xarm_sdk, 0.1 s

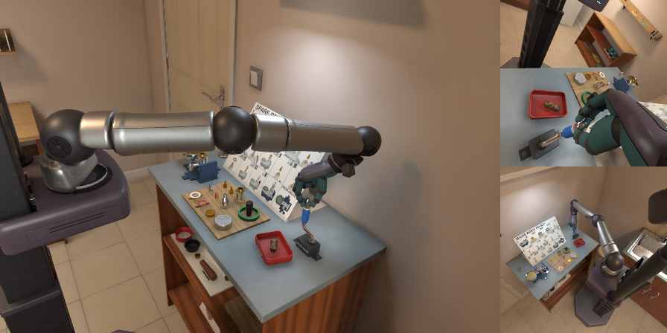R 591 -232 158, 0 0 -100, -59 81 0, 12, tips 16 33 124, 24 59 125, 6 61 126, -10 42 59, -21 41 53. Base. Camera -29 -757 713, 53 69 -49, 81 -58 6
arm.set_servo_cartesian([591.5, -231.9, 157.7, -179.9, -0.3, -143.7])
arm.set_gripper_position(103)
arm.move_thumb(15.7, 33.1, 124.1)
arm.move_index(23.8, 58.8, 125.1)
arm.move_middle(5.8, 60.7, 125.8)
arm.move_ring(-10.0, 42.0, 58.7)
arm.move_little(-21.3, 40.9, 53.2)
base.move(0.0, 0.0, 0.0)

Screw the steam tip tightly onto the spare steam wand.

arm.set_servo_cartesian([591.9, -232.5, 156.9, -179.7, 0.1, -145.2])
arm.set_gripper_position(0)
arm.move_thumb(14.7, 39.1, 122.0)
arm.move_index(23.2, 55.8, 124.4)
arm.move_middle(5.7, 56.6, 124.4)
arm.move_ring(-10.1, 42.0, 58.3)
arm.move_little(-21.4, 40.9, 52.7)
